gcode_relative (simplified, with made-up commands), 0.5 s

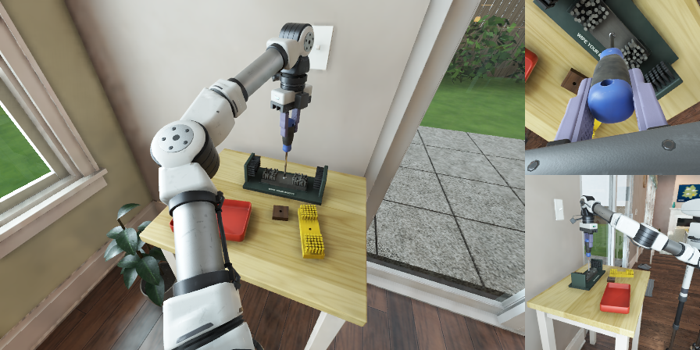R 789 -238 217, 0 -1 -100, 45 -89 1, 32. Base. Head -14 38. Camera 253 -21 503, 76 -19 -62, -25 -97 0

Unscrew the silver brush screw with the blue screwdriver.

G91 G1 X0.2 Y2.1 Z-1.2 A0.0 B0.0 C-60.6 S22.3
